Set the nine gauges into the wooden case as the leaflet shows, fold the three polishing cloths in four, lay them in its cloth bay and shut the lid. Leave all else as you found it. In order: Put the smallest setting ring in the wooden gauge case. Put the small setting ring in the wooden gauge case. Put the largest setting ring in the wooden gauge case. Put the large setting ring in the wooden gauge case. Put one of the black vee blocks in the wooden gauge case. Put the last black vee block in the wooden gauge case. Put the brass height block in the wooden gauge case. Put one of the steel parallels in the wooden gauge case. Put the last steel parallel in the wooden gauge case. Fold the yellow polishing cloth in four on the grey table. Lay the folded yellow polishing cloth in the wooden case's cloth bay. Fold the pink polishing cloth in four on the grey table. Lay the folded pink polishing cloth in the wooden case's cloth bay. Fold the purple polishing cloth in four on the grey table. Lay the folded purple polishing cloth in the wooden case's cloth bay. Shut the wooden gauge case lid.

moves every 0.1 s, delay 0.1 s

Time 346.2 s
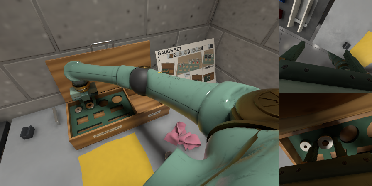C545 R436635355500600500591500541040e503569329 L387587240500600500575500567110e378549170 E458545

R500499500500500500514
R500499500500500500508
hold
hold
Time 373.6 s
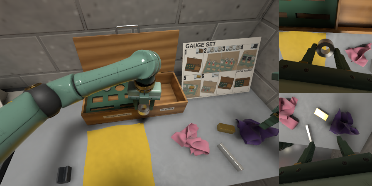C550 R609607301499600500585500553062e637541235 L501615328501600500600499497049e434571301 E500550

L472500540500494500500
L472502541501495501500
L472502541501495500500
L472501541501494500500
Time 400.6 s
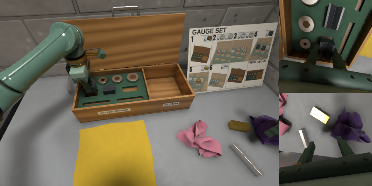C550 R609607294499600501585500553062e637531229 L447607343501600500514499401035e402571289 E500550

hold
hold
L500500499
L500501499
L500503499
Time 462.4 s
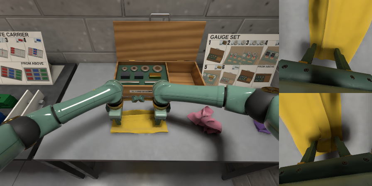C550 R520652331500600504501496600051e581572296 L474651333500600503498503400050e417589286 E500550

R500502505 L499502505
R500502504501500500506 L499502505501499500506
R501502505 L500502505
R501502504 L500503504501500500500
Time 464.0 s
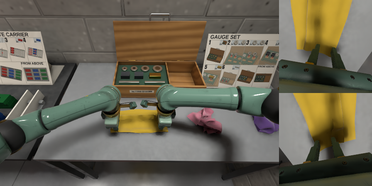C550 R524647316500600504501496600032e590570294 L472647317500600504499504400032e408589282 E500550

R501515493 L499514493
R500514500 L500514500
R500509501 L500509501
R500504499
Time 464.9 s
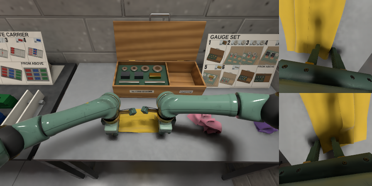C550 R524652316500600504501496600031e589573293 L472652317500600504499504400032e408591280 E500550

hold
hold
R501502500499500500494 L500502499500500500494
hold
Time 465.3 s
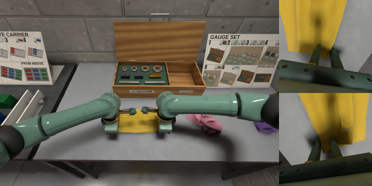C550 R524652316500600504501496600021e589573293 L472652317500600504499504400020e408591280 E500550

hold
hold
R500502499500500500494 L499502499499500500494
hold
hold
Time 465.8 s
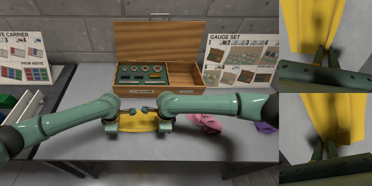C550 R524652316500600504501496600015e589573293 L472652317500600504499504400015e408591280 E500550

hold
R501502500499500500494 L500503499499500500495
hold
hold
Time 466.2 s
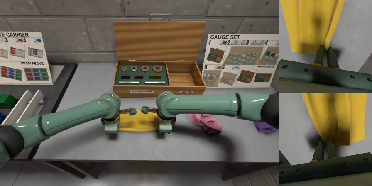C550 R524652316500600503501497600010e589573293 L472652317500600504499504400011e408591280 E500550

hold
R501502500500500500495 L499503499500500500495
R501502500500500500495 L499503499500500500495
L499503499
L499503499499500500500
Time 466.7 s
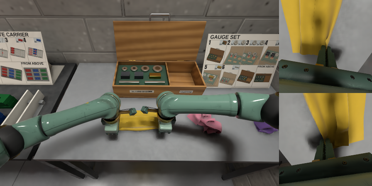C550 R523652316499600504501496600004e589573293 L472652317500600504498504400003e408591280 E500550

hold
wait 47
R501493502 L499493502e500500500
R501483504 L499483504
R501476507 L499477507
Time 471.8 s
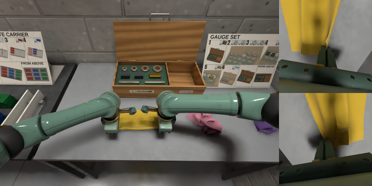C550 R524647317499600504501497600003e590571293 L472647318500600503499503400003e408591280 E500550

R501474507 L499475507
R500474508 L499474508
R500474510 L499474510
R501473511 L499474511
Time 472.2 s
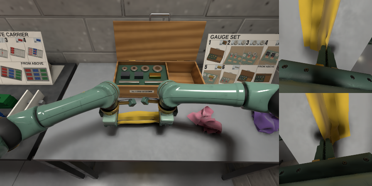C550 R524638320499600504501496600004e591565295 L472638321500600504499504400003e408585285 E500550

R501473511 L500473512
R500472512 L500473512
R500473512 L499474511
R500473512 L499473511
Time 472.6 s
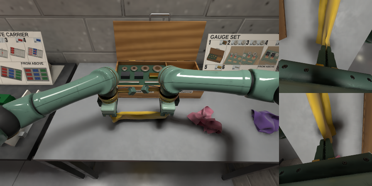C550 R524627325500600504501496600004e591558298 L472627326500600503498503400003e408579290 E500550

R500475510500500500500 L499475511
R501483506 L500484507
hold
hold
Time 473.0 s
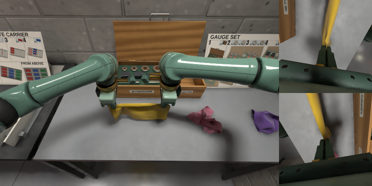C550 R524620328500600503501497600004e591554299 L472620329500600503499503400003e408574293 E500550

hold
R500500500
hold
hold
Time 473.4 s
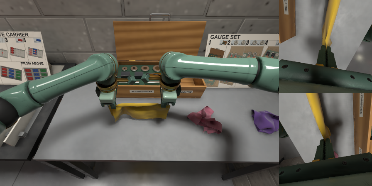C550 R524620328500600503501497600004e591554299 L472620329500600503499503400003e408574293 E500550

hold
hold
hold
hold
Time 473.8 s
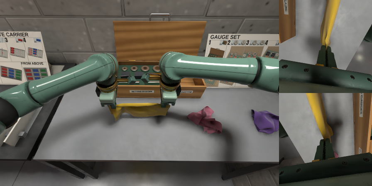C550 R524620328500600503501497600004e591554299 L472620329500600503498503400003e408574293 E500550

hold
hold
hold
hold
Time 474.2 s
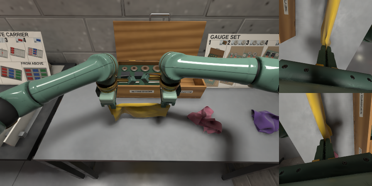C550 R524620328500600503501497600004e591554299 L472620329500600503498503400003e408574293 E500550

hold
hold
hold
hold
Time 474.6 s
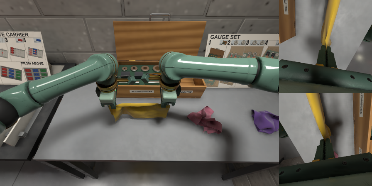C550 R524620328500600503501497600004e591554299 L472620329500600503498503400003e408574293 E500550

hold
hold
hold
hold
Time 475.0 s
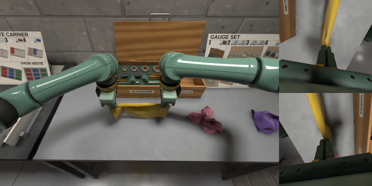C550 R524620328500600503501497600004e591554299 L472620329500600503498503400003e408574293 E500550

hold
hold
hold
hold
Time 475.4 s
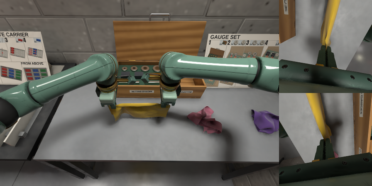C550 R524620328500600503501497600004e591554299 L472620329500600503498503400003e408574293 E500550

R501500501 L499500502
R501502511 L499502511
R502504521 L499504521
R502505526 L499505527e514505503
R502505527 L499504527
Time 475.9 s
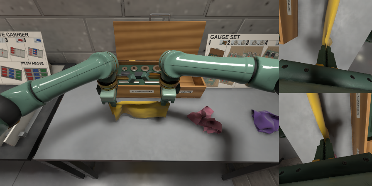C550 R524621334500600503501497600004e588555300 L472621335500600503498503400003e412575294 E500550

R502505525 L499505525
R502505521 L498505522
R502506515 L498505516
R502506508 L499505508
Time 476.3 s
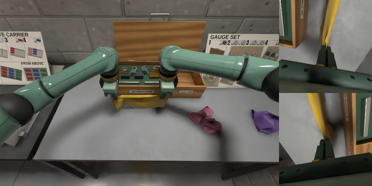C550 R524624343500600503501497600004e583557301 L472624345501600502498502400003e417575296 E500550

R502506498 L498506498
R501506490 L498506490
R501506484 L498506484
R501507481 L498507481
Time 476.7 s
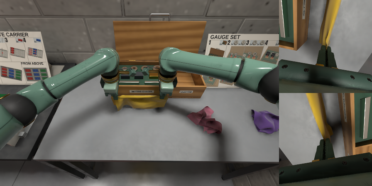C550 R524626342499600503501497600004e585558300 L472626343501600503498503400003e416577294 E500550

R502507480 L499507480
R502507480 L499507479
R501507480 L499507479
R501508480 L498508480
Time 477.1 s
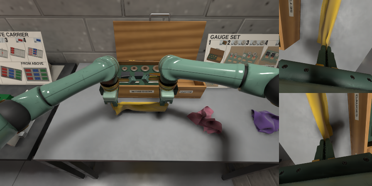C550 R524629333499600504501496600004e588560298 L472629334500600504498504400003e412580291 E500550

R501509480 L498509480
R501510481 L498510480
R501511481 L498510481
R501511481 L499511481
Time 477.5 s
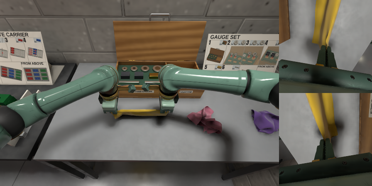C550 R524633327499600504501496600004e590562297 L472633327500600504498504400003e409582288 E500550

R501511481 L499511481
R501511482 L499511481
R501512481 L498511481e495510489
R501512482 L498512482
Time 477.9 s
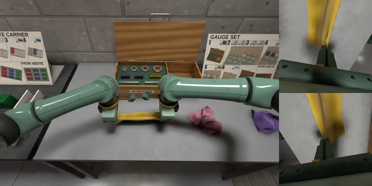C550 R524637319499600504501496600004e592565295 L472637320500600504498504400003e407586284 E500550

R501512483 L499512483
R501513484500500499500 L499512485
R502513485 L499513485
R501513485 L499513485
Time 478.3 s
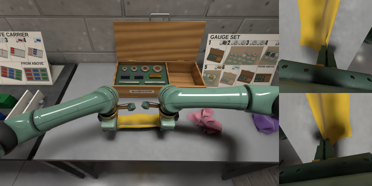C550 R524643312499600504501496600004e592568293 L472642314500600504498504400003e405589280 E500550

R501513485 L498513485
R501513486 L498512486
R501513486 L499513486
R501512487 L499512487
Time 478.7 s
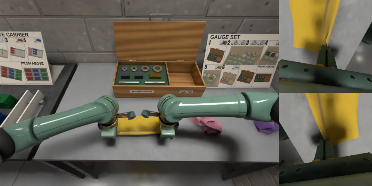C550 R524648307499600504501496600004e593572291 L472648308500600503498503400003e404592277 E500550

R501508491 L499508491
L499503496
hold
R502500499
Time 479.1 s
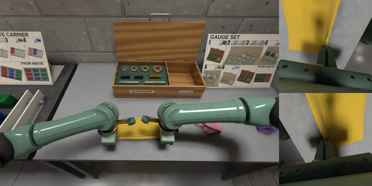C550 R524650304499600504501496600004e593573291 L472650305500600503498503400003e404593275 E500550

R502500498500500499526 L499500499500500500527
R501500496 L499499496
R500499494 L499499493
R499498493 L499498492
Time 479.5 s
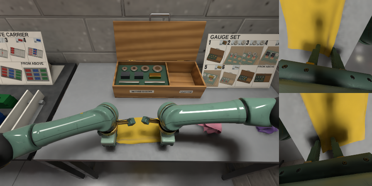C550 R524650303500600504501496600030e593573290 L471650304500600504498504400030e403593275 E500550

R500498492 L500498492
R500498490 L500498491
R500497489 L500497489
R500496488e501497501 L500496488
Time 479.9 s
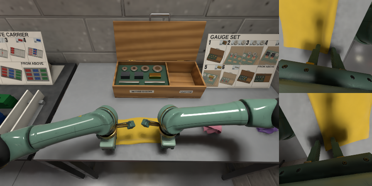C550 R524650299500600504501496600030e594574290 L471649300500600504498504400030e402593274 E500550

R501493489e502494502 L499493488
R504477493 L495477493
R509463499500501500500 L490463500500499500500
R514468505499507501500 L486469506499493500500
